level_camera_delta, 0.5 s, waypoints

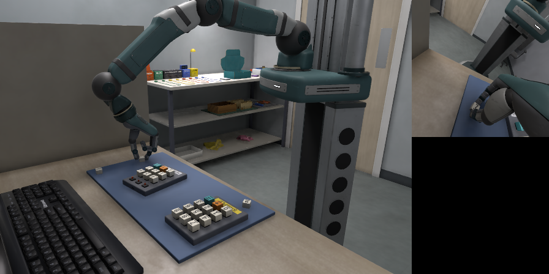R -195 337 881, -16 99 4, 94 14 31, 6, tips 15 31 125, 15 60 126, 6 44 74. Camera 365, 0 30 95, 100 0 0

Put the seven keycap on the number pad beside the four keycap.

R500475497500501500494t500507498i501495498m500500495
